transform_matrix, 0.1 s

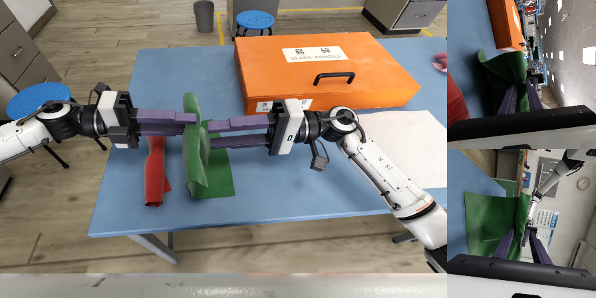R 414 18 120, -8 100 -4, 0 4 100, 43. L 450 71 115, 8 -99 -14, 1 -14 99, 25. Base. Head 0 55. Camera 142 0 459, 57 0 -82, 0 -100 0
right matrix: -0.996 -0.002 -0.085 0.414 -0.085 0.036 0.996 0.018 0.001 0.999 -0.036 0.120; gripper: 0.043
left matrix: 0.997 0.005 0.083 0.450 0.083 -0.138 -0.987 0.071 0.006 0.990 -0.138 0.115; gripper: 0.025
base: 0.000 0.000 0.000
head: -0.001 0.959

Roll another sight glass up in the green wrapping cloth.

right matrix: -0.996 -0.012 -0.084 0.414 -0.085 0.098 0.992 -0.001 -0.004 0.995 -0.099 0.126
left matrix: 0.996 0.006 0.084 0.449 0.084 -0.137 -0.987 0.071 0.006 0.991 -0.137 0.116; gripper: 0.017
